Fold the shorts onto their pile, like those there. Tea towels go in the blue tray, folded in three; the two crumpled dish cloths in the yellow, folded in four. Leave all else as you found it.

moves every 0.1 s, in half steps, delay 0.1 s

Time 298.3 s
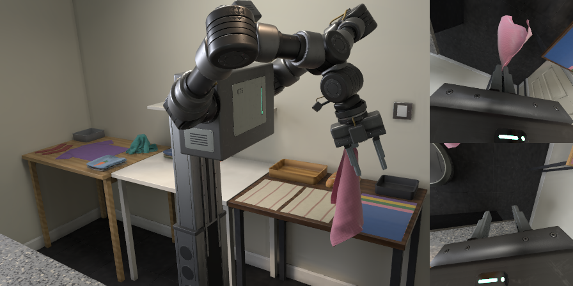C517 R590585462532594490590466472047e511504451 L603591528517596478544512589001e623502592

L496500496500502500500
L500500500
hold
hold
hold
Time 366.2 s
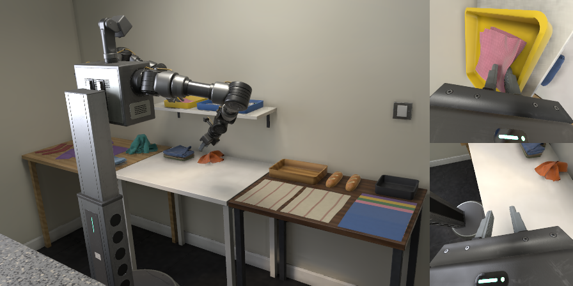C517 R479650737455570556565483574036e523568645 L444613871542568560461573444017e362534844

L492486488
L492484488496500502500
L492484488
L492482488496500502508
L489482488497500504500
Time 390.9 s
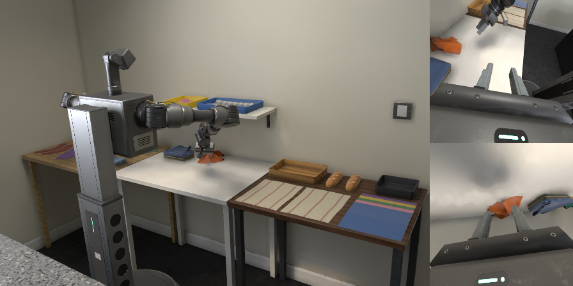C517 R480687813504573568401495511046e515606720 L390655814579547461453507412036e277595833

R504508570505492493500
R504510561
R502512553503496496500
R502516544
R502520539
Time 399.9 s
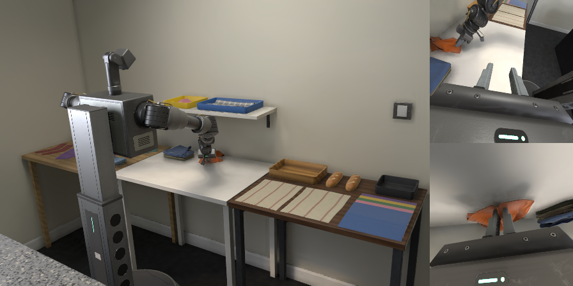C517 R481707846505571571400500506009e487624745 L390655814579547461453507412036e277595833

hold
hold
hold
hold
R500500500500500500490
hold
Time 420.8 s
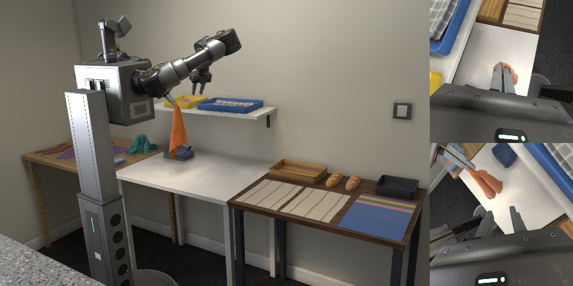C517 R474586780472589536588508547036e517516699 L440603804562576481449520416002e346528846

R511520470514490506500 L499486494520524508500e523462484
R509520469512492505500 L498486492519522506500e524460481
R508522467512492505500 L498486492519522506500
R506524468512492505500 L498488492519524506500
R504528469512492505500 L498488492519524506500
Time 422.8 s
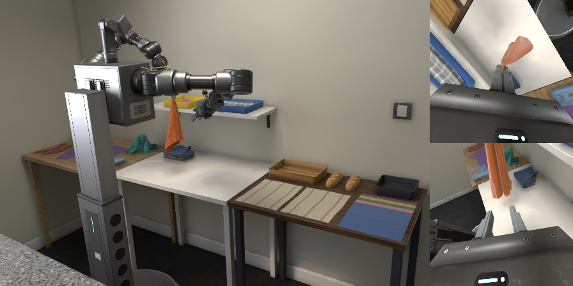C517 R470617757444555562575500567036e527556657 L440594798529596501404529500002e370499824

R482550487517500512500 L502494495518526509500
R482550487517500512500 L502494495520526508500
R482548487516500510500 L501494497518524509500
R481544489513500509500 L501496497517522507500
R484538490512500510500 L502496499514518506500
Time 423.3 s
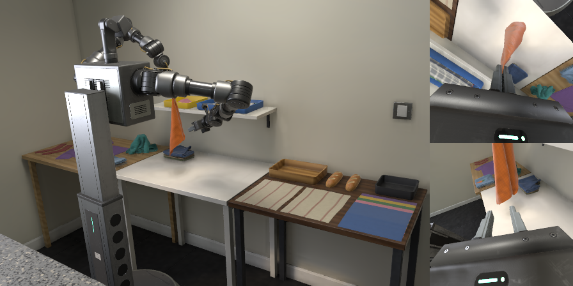C517 R465629753440540569574497567036e525568654 L440593797523597510405520524002e376494816

R487534491511500508500 L502496499513516507500
R487528493510500506500 L502498499510514506500
R491522496507500505500 L501498497508510503500
R494512496 L500498500505506502500
hold
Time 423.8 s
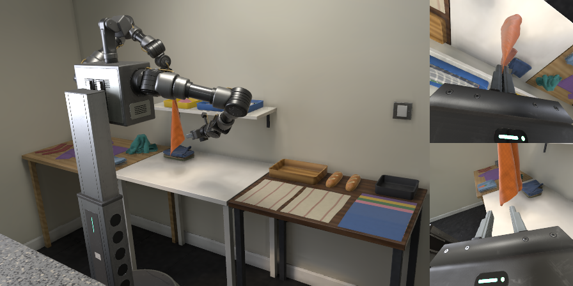C517 R462637752438531572575496567036e524576653 L441592797521596517408513537002e380492811

L498500501
hold
hold
hold
hold
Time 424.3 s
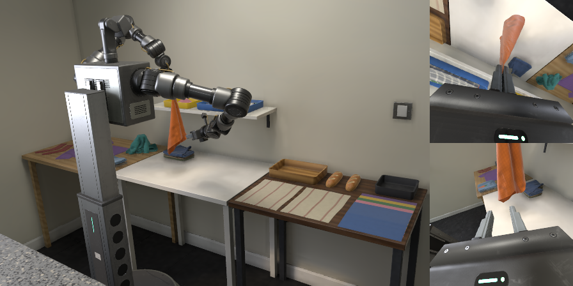C517 R462637752438531572575497567036e524576653 L441592797520596517408513537002e381492810

R500500500
hold
hold
hold
hold
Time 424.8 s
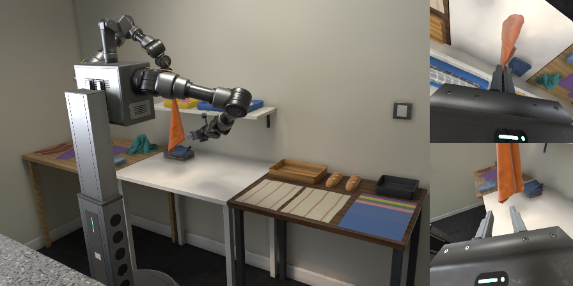C517 R462637752438531572575497567036e524576653 L441592797520596517408513537002e381492810

hold
hold
hold
hold
hold
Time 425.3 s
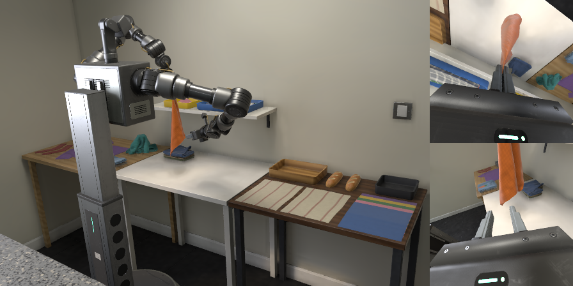C517 R462637752438531572575497567036e524576653 L441592797520596517408513537002e381492810

hold
hold
hold
hold
hold
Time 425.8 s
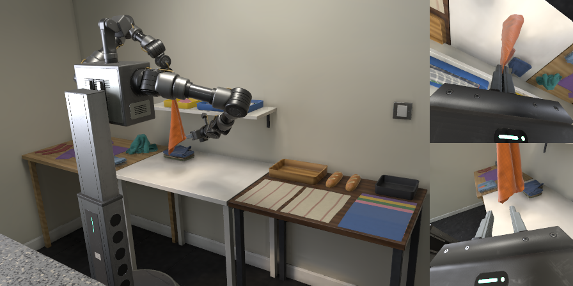C517 R462637752438531572575497567036e524576654 L441592797520596517408513537002e381492810

hold
hold
hold
hold
hold
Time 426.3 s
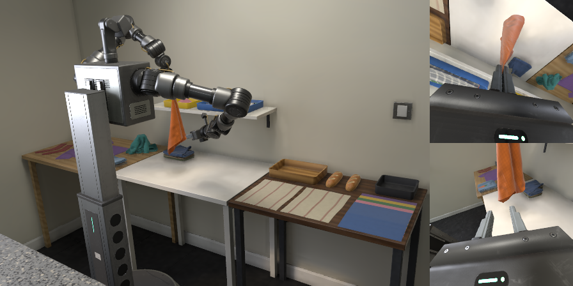C517 R462637752438531572575497567036e524576654 L441592797520596517408513537002e381492810

hold
hold
hold
hold
hold
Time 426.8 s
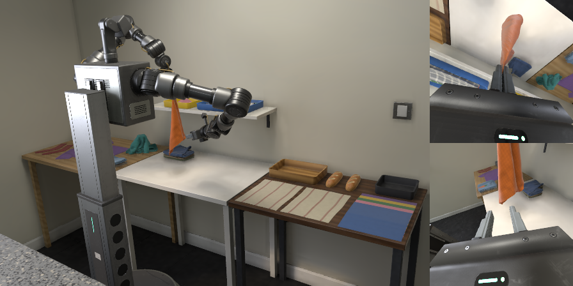C517 R462637752438531572575497567036e524576653 L441592797520596517408513537002e381492810

hold
hold
hold
hold
hold
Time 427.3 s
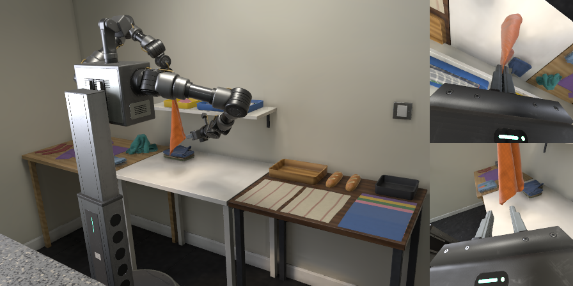C517 R462637752438531572575497567036e524576653 L441592797520596517408513537002e381492810

hold
hold
hold
hold
hold
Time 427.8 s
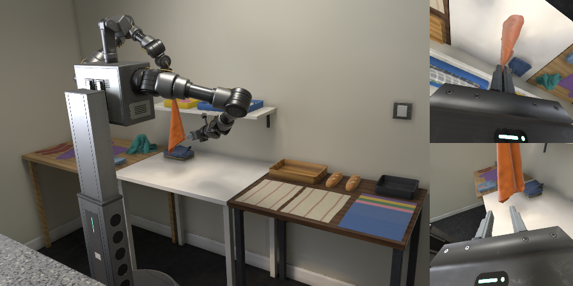C517 R462637752438531572575497567036e524576653 L441592797520596517408513537002e381492810

hold
hold
hold
hold
hold
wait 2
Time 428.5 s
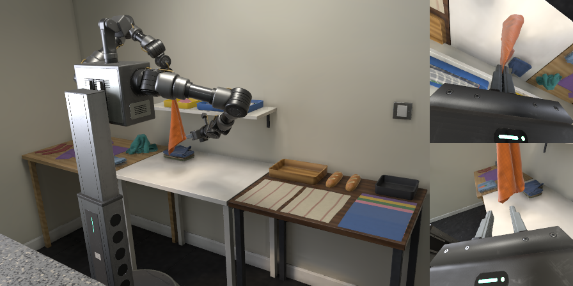C517 R462637752438531572575497567036e524576653 L441592797520596517408513537002e381492810

hold
hold
hold
hold
hold
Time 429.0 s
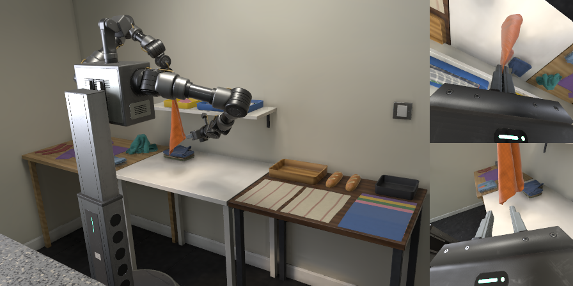C517 R462637752438531572575497567036e524576653 L441592797520596517408513537002e381492810

hold
Le499514516
Le502534535
Le504552547
Re503494505 Le506560548
Le510564546
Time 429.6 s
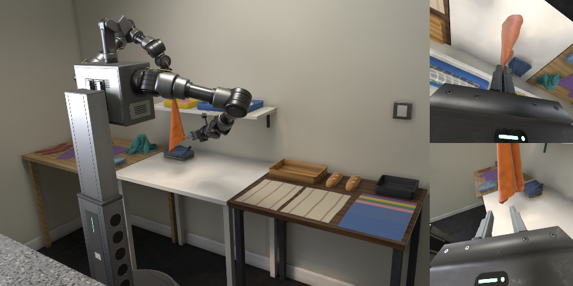C517 R462637751438531572575496567036e524576653 L441592797520596517408513537002e381497816

L501500502504500498500
L501500502508500498500
L503500501516500496500e517480471
L503500501521498496500e521466453
L504500503525498496500e527456437
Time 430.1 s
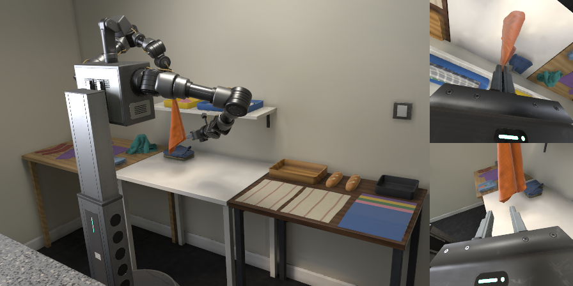C517 R462637752438531572575497567036e524576654 L441592797522595523408512538002e384504819

L504500504527498495500e531456428
L504500507530498494500
L505500509532498493500e543480429
L505502509532498493500e548498435
L506500508532496493500e549506437
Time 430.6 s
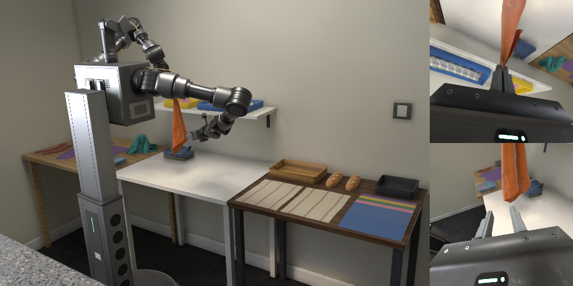C517 R462637752438531572575497567036e524576654 L442592799526585546408507538002e392496803

L504500507533496494500e551512436
L505498506531498495500
L504498504529498495500e544518442
L502498504520498495500
hold
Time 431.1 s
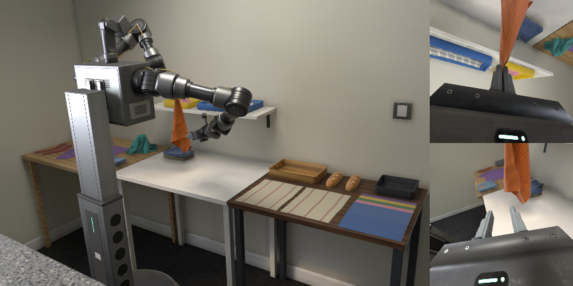C517 R462637751438531572575497567036e524576654 L444592800528569566407502537002e403498788

L498500501
hold
hold
hold
hold
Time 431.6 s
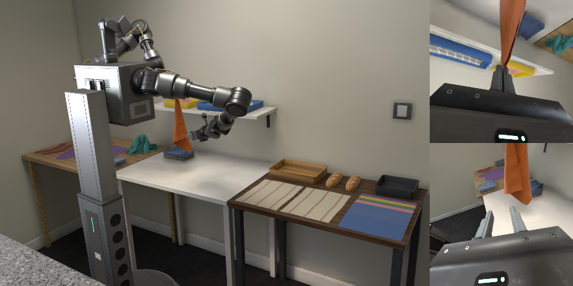C517 R462637752438531572575497567036e524576654 L444592801529568568407502537002e405499786

hold
hold
hold
hold
hold
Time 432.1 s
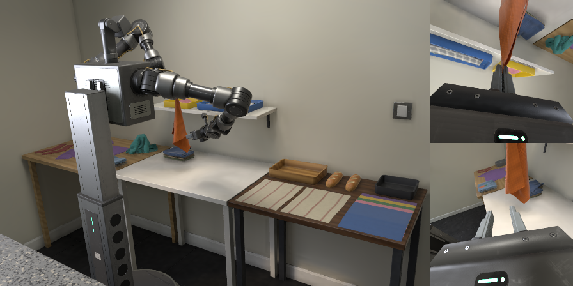C517 R462637752438531572575497567036e524576654 L444592800529568568407502537002e405499786

hold
hold
hold
hold
hold
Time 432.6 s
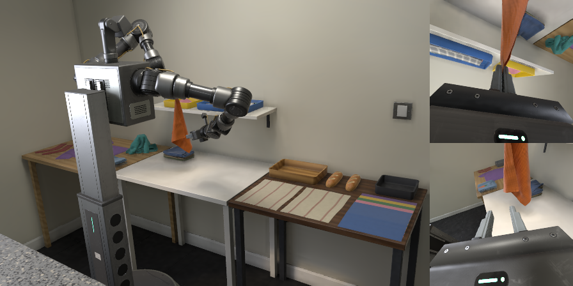C517 R462637752438531572575497567036e524576654 L444592800529568568407502537002e405499786

hold
hold
hold
hold
hold
